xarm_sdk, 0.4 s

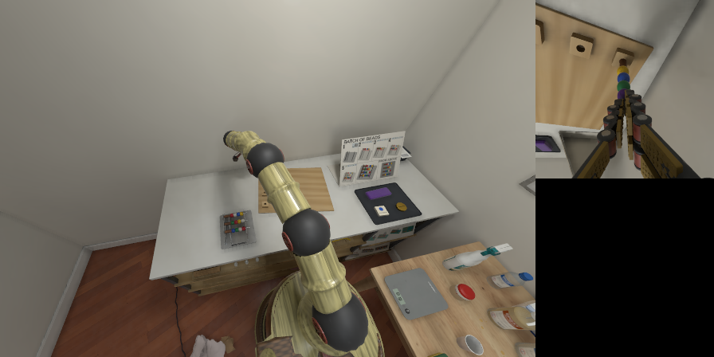R 827 65 957, 16 -55 -82, 96 27 0, 1. Base. Head -11 51. Camera 57 180 1745, 62 -12 -78, -19 -98 0
arm.set_servo_cartesian([827.0, 64.7, 956.7, 179.7, 35.2, 105.4])
arm.set_gripper_position(9)
base.move(0.0, 0.0, 0.0)
head.move(-10.9, 50.5)

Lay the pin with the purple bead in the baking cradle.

arm.set_servo_cartesian([821.8, 68.5, 983.8, 179.3, 33.3, 105.2])
arm.set_gripper_position(1)
base.move(0.2, 0.0, 0.0)
